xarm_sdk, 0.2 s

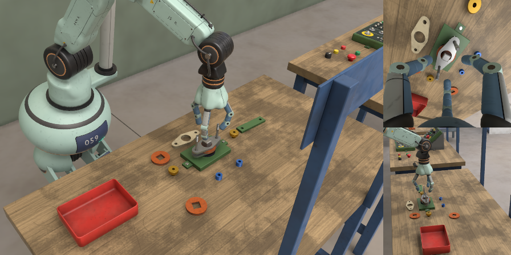R 485 88 111, 0 1 -100, 99 -14 0, 66, tips 0 -41 147, 35 20 147, -35 21 147. Base. Camera 971 -649 791, -47 63 -61, 78 62 5
arm.set_servo_cartesian([485.1, 88.3, 110.9, 180.0, -0.3, 82.1])
arm.set_gripper_position(392)
arm.move_thumb(0.0, -41.0, 146.7)
arm.move_index(35.3, 20.1, 146.8)
arm.move_middle(-35.0, 20.7, 146.9)
base.move(0.0, 0.0, 0.0)

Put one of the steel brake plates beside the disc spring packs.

arm.set_servo_cartesian([486.1, 88.1, 75.9, 179.8, -0.5, 82.1])
arm.set_gripper_position(393)
arm.move_thumb(0.0, -41.3, 146.7)
arm.move_index(35.6, 20.1, 146.9)
arm.move_middle(-35.2, 20.9, 146.9)
base.move(-0.1, 0.0, 0.0)
